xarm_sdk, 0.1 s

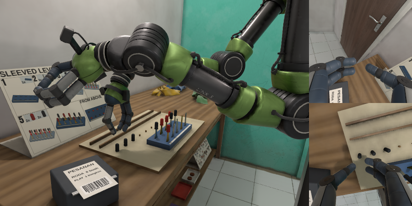R 512 215 93, -1 -1 -100, -13 -99 1, 21, tips 0 -19 146, 12 18 146, -12 18 147. L 509 476 262, 65 57 -51, 75 -58 32, 20, tips 0 19 130, 12 -18 131, -12 -18 130. Base. Camera 109 739 364, 44 -86 -27, -88 -47 4
right.set_servo_cartesian([512.1, 215.1, 93.3, 179.4, 0.4, -7.4])
right.set_gripper_position(140)
right.move_thumb(0.0, -19.5, 146.0)
right.move_index(11.5, 18.3, 146.4)
right.move_middle(-11.5, 18.4, 146.7)
left.set_servo_cartesian([509.2, 475.5, 261.9, 148.0, -53.3, 79.2])
left.set_gripper_position(132)
left.move_thumb(0.0, 18.9, 129.8)
left.move_index(11.5, -17.6, 130.8)
left.move_middle(-11.5, -17.8, 130.3)
base.move(0.0, 0.0, 0.0)

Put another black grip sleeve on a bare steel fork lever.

right.set_servo_cartesian([515.8, 219.8, 78.8, 179.9, 0.0, -7.8])
right.set_gripper_position(141)
right.move_index(11.5, 18.2, 146.4)
right.move_middle(-11.5, 18.8, 146.8)
left.set_servo_cartesian([509.0, 474.8, 262.1, 147.9, -53.4, 79.2])
left.set_gripper_position(133)
left.move_index(11.5, -17.9, 130.8)
left.move_middle(-11.5, -17.9, 130.2)
base.move(0.2, -0.1, 0.0)
